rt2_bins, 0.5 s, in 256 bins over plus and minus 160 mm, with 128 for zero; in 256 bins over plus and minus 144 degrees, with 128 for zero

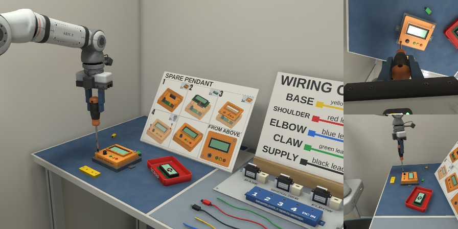R 547 51 199, 0 0 -100, 28 -96 0, 32. Camera -247 -787 566, 79 52 -32, 56 -83 2

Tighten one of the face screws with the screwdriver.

0 128 128 134 128 128 161 204
